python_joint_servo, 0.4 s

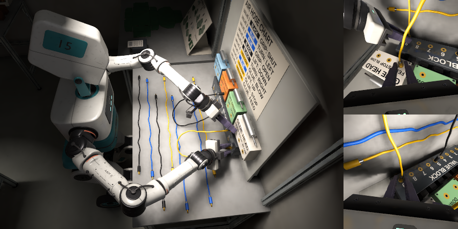R joints 101 49 -114 86 -88 21 -123, 698 -203 67, 70 43 -57, 2 79 62, 25. L joints 106 -8 -99 50 -103 47 -96, 700 -167 198, 71 -38 -60, 0 84 -54, 25. Torso joints 248. Base. Camera 374 -655 1037, 6 58 -82, 100 -10 0
right.servo_j([1.769, 0.849, -1.988, 1.497, -1.539, 0.358, -2.144])
right.gripper.move(0.025)
left.servo_j([1.855, -0.147, -1.720, 0.879, -1.798, 0.825, -1.669])
left.gripper.move(0.025)
torso.move(0.248)
base.move(0.000, 0.000, 0.000)

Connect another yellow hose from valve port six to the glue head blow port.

right.servo_j([1.861, 0.942, -2.007, 1.639, -1.642, 0.413, -2.013])
left.servo_j([1.931, -0.029, -1.728, 1.116, -1.839, 0.874, -1.523])
